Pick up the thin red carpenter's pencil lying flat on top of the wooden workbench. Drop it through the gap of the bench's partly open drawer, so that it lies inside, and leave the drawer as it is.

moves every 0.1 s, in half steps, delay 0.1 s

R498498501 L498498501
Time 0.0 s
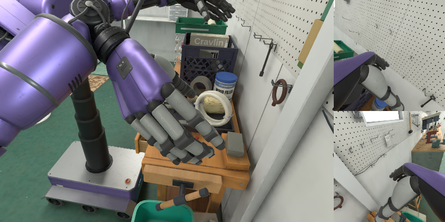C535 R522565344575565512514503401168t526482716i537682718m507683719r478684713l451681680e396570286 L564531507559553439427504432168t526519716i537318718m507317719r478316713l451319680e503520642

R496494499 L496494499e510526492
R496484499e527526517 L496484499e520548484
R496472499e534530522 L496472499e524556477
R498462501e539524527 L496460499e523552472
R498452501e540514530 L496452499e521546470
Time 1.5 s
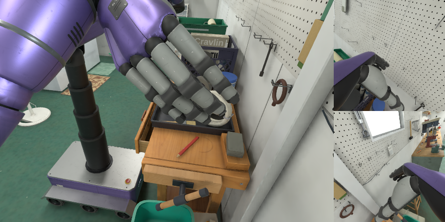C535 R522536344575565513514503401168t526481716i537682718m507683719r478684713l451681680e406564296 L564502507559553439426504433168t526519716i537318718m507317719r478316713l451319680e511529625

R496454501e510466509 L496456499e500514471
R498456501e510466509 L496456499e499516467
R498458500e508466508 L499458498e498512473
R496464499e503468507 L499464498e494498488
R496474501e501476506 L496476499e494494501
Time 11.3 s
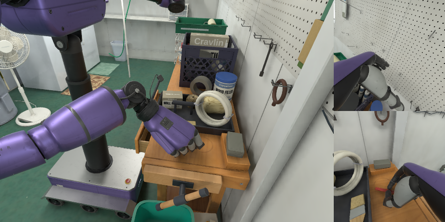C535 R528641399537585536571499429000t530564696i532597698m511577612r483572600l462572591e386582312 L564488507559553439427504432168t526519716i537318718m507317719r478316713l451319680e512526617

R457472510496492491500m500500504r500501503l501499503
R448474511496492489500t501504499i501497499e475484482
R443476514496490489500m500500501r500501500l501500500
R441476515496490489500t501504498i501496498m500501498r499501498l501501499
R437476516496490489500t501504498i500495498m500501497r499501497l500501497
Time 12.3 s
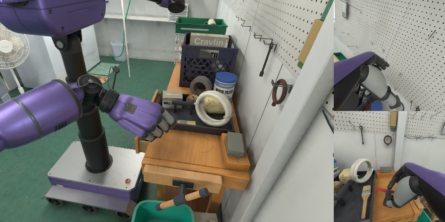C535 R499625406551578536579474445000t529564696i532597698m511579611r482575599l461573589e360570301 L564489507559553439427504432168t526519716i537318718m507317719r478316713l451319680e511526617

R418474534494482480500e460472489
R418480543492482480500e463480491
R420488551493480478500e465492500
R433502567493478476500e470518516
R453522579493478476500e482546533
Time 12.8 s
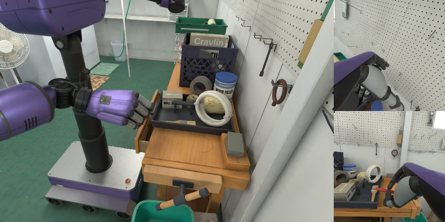C535 R481619417559571538580455459000t529564696i532597698m511579611r482575599l461573589e349565299 L564489507559553439427504432168t526519716i537318718m507317719r478316713l451319680e511526617

R477542589494480480500e497570549
R496556589496482483500e512580556
R507560584497484485500e522576556
R507558578498486489500e527566551
R507552567500488492500
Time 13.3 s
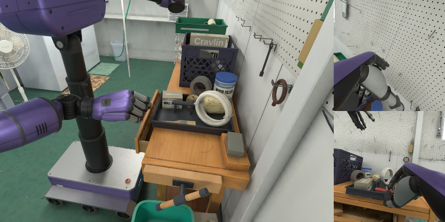C535 R479630439566562542574438474000t529564696i532597698m511579611r482575599l461573589e344582312 L564489507559553439427504432168t526519716i537318718m507317719r478316713l451319680e512526617

R504546554499490494500
R502538544499490496500
R501530531
R499520520500496502500
R498508510
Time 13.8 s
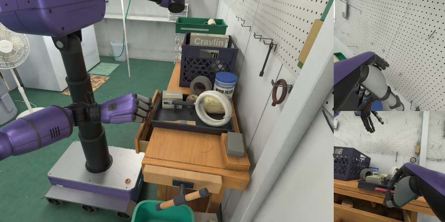C535 R480640452567558545572434479000t529564696i532597698m511579611r482575599l461573589e347593323 L564489507559553439427504432168t526519716i537318718m507317719r478316713l451319680e511526617

R498502501
Rt501504499i500497499l501500501
Rt501503499i500498499m500499503r500499502l502499503
Rm500498505r500498504l502498504
Rt501502499i500499499m500500503r500499503l501499502
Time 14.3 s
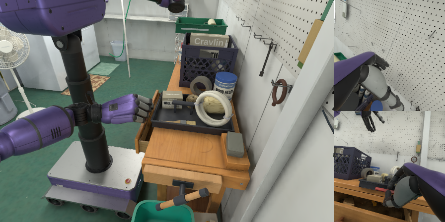C535 R480641452566559546573434480000t529564696i531597698m511578612r482575600l462572591e347594323 L564489507559553439427504432168t526519716i537318718m507317719r478316713l451319680e511526617

Rt500501500i500499500m500501499r500501499l500501499
Rt500499500i500501500m500501497r500501497l499501498
Rt500497500i500502500m500501497r500501497l500501498
Rt500496500i500504500
Rt500494500i499508500m500498505r500498504l501498504
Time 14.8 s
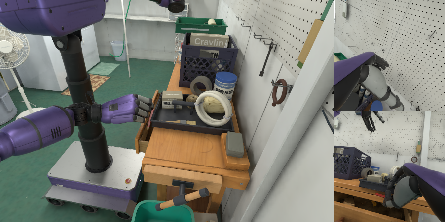C535 R480641452566559546573434480000t529563696i531598698m511579611r483575600l461573590e347594323 L564489507559553439427504432168t526519716i537318718m507317719r478316713l451319680e511526617

Rt500497500m500499508r500496506
Rm500500510r500494508l502495506
Rm499499511r500496507l501498508
Rr500497505
Rm500498506r500500504l500501505
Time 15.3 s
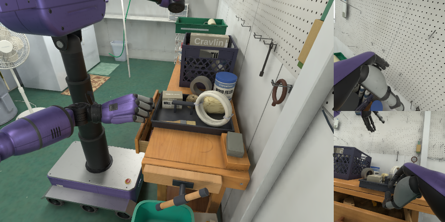C535 R480641452566559546573434480006t529559696i530606698m511576626r483568610l462568600e347594323 L564489507559553439427504432168t526519716i537318718m507317719r478316713l451319680e511526617

Rm500500504r500500503l501500503
Rm500501503r500501503l501500503
hold
Rr500502502
R498496500t500495500i499503500
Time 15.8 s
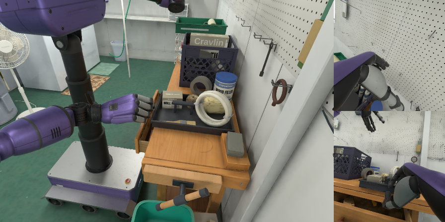C535 R480641452566559546573434480006t529559696i530607698m511576629r483569614l463569604e347594323 L564489507559553439427504432168t526519716i537318718m507317719r478316713l451319680e511526617

R496478499t499487500i498512499
R494454501t499487500r500500501
R490428500e514488483
R485412501e517486479
R486424499
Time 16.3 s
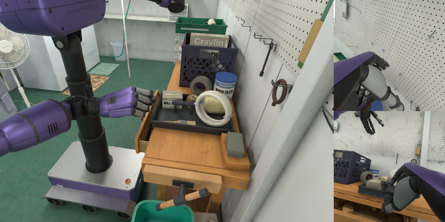C535 R479630452566559546573434480026t528545696i529618698m511576630r483570616l463569604e347591321 L564489507559553439427504432168t526519716i537318718m507317719r478316713l451319680e511526617

R489448502
R493474503
R498492501
R498502500501500496500
hold
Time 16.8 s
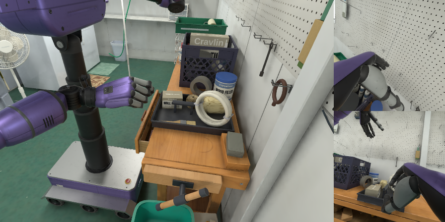C535 R478620452566560545573435480027t528545696i529619698m511576630r483570616l463569604e347589318 L564489507559553439427504432168t526519716i537318718m507317719r478316713l451319680e512526617

hold
hold
hold
hold
hold
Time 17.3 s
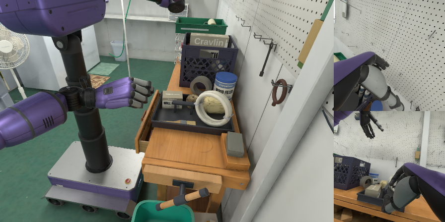C535 R478620452567559546572434480027t528545696i529619698m511576630r483570616l463569604e346589318 L564489507559553439427504432168t526519716i537318718m507317719r478316713l451319680e512526617

hold
hold
hold
hold
hold
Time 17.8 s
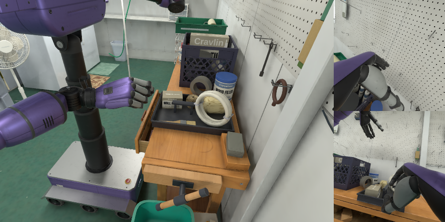C535 R478620452567559546572434480027t528545696i529619698m511576630r483570616l463569604e346589318 L564489507559553439427504432168t526519716i537318718m507317719r478316713l451319680e512526617

done
